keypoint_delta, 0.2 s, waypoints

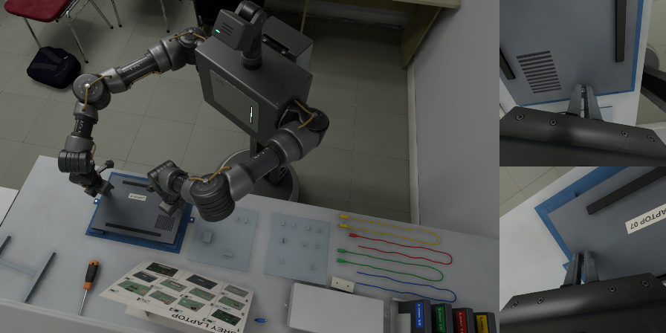R -566 1199 459, 0 100 0, 91 0 -41, 8. L -272 1198 400, 0 100 0, 56 0 83, 7. Base. Camera 1239, 0 90 44, 100 0 0

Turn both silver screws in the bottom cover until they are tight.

R499501500508500496494500503 L499501500500500492501500510 B500500500
